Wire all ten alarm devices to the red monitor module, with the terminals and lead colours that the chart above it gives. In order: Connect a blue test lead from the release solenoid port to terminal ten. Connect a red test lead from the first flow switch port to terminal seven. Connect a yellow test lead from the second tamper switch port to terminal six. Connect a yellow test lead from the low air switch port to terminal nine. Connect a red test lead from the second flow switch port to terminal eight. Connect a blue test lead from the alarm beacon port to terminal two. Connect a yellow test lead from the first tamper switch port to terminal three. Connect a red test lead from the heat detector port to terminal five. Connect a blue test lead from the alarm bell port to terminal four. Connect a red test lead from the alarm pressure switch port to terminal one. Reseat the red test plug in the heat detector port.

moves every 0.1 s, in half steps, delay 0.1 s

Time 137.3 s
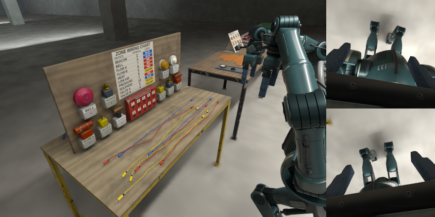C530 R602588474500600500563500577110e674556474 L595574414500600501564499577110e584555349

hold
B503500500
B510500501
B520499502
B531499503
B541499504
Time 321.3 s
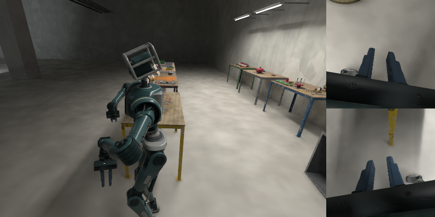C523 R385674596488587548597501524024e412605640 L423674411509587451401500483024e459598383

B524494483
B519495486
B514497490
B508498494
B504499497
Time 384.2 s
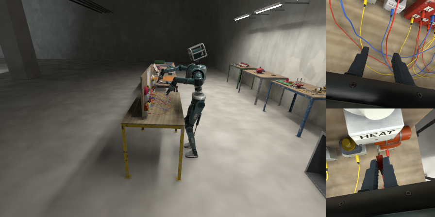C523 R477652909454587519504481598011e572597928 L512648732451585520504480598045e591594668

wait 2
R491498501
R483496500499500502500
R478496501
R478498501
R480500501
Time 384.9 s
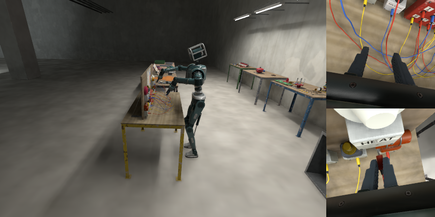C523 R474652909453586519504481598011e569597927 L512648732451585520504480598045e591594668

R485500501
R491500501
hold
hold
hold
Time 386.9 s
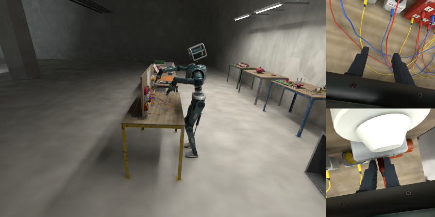C523 R469652909453586519504481598024e565598925 L512648732451585520504480598045e591594668

hold
hold
hold
R503494499
R507488498500500500521
R522482498
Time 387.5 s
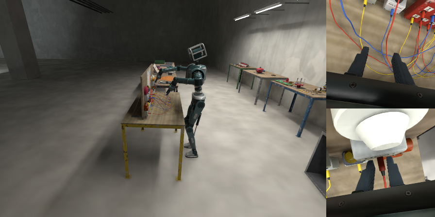C523 R470651909453586519504481598029e566597925 L512648732451585520504480598045e591594668

R542480501
R566484505
R588490509
R600496512
R604498513
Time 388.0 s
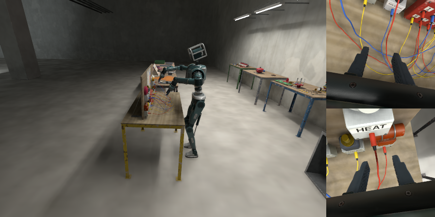C523 R488647911453586519504480598045e582596933 L512648732451585520504480598045e591594668

R606500514
R606500514500502500500
R602500512
R594500511
R571500509
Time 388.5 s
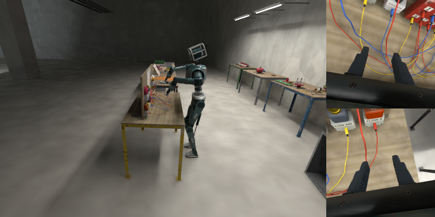C523 R514647915452586520505480598045e608594937 L512648732451585520504480598045e591594668

R545500506
R520500503
hold
R500502500
hold
hold
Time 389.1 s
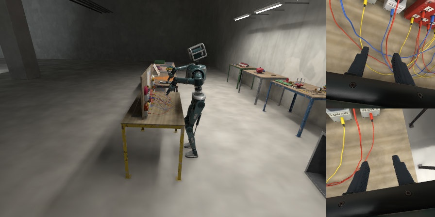C523 R520647916453586520505480598045e614593937 L512648732451585520504480598045e591594668

hold
hold
hold
hold
hold
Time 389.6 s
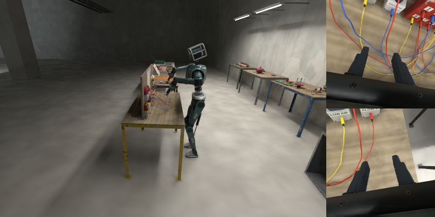C523 R520647916453586520505480598045e614593937 L512648732451585520504480598045e591594668

hold
hold
hold
hold
hold
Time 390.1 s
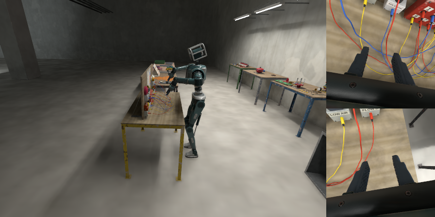C523 R520647916453586520505480598045e614593937 L512648732451585520504480598045e591594668

done
